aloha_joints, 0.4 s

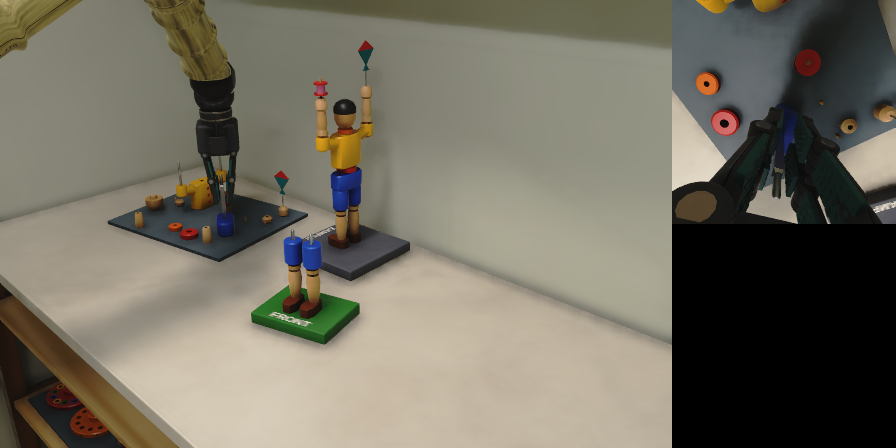R joints 122 17 27 82 -40 -53 -10, 870 -178 90, 0 0 -100, 63 -78 -1, 14. Torso joints 581. Base. Camera -172 -1106 598, 78 49 -39, 52 -85 -3
[2.137, 0.289, 0.470, 1.434, -0.703, -0.920, -0.172, 0.13, 0.581, 0.000, 0.000, 0.000]

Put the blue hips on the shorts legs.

[2.126, 0.288, 0.466, 1.434, -0.709, -0.905, -0.170, 0.13, 0.580, 0.000, 0.000, 0.000]
